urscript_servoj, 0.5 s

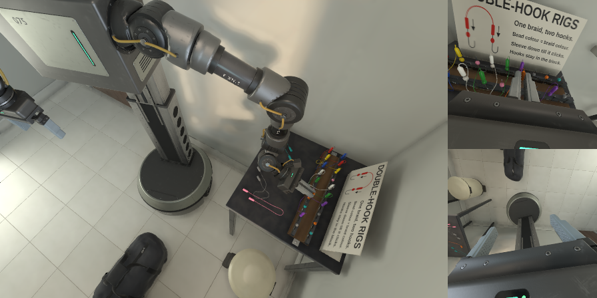R joints 114 4 -92 136 -72 17 -135, 313 -47 1188, 0 0 -100, 0 -100 0, 110. L joints 9 72 -103 79 48 -71 -48, 188 791 870, 29 90 -34, 95 -30 0, 8. Torso joints 890. Base. Camera 524 557 1689, -47 -15 -87, -25 97 -3
servoj([1.9966, 0.0697, -1.6006, 2.3778, -1.2565, 0.2900, -2.3636]) # right
rq_move(0) # right
servoj([0.1578, 1.2567, -1.7936, 1.3810, 0.8420, -1.2402, -0.8421]) # left
rq_move(237) # left
set_torso([0.890])
set_base([0.000, 0.000, 0.0000])

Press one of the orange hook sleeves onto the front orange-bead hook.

servoj([0.1498, 1.2386, -1.7824, 1.3554, 0.8213, -1.2358, -0.8246]) # left
rq_move(244) # left
